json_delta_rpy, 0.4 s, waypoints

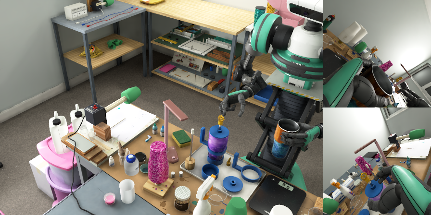R 458 -129 242, 82 39 -42, 43 -90 0, 52, tips 15 13 124, 24 80 125, 7 80 125, -10 40 66, -22 39 59. L 400 93 232, 26 -96 0, -96 -26 0, 74, tips 17 -1 124, 21 -90 125, 4 -89 125, -12 -91 122, -27 -92 108. Base. Camera 1501 314 1051, -63 -51 -58, -63 78 0

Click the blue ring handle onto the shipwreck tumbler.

{"right": {"position": {"x": -0.6, "y": -1.6, "z": -0.4}, "rotation": {"roll": -0.1, "pitch": -0.1, "yaw": 0.3}, "thumb": {"thumb_x": -0.3, "thumb_y": -0.8, "thumb_z": 0.4}, "index": {"index_x": -0.1, "index_y": -0.2, "index_z": 0.0}, "middle": {"middle_x": 0.0, "middle_y": -0.3, "middle_z": -0.2}, "ring": {"ring_x": -0.1, "ring_y": -0.1, "ring_z": 0.5}, "little": {"little_x": 0.2, "little_y": 0.0, "little_z": 0.1}}, "left": {"position": {"x": 0.0, "y": -0.4, "z": 0.1}, "rotation": {"roll": -0.3, "pitch": 0.4, "yaw": -0.1}, "grip": 0.62, "thumb": {"thumb_x": 1.2, "thumb_y": -66.0, "thumb_z": -19.0}, "index": {"index_x": -1.2, "index_y": 37.1, "index_z": -5.6}, "middle": {"middle_x": 0.2, "middle_y": 20.8, "middle_z": -3.9}, "ring": {"ring_x": 0.9, "ring_y": 10.2, "ring_z": -0.1}, "little": {"little_x": 1.3, "little_y": 3.3, "little_z": 1.2}}, "base": {"forward": -2.1, "left": 26.3, "turn_left": 0.0}}
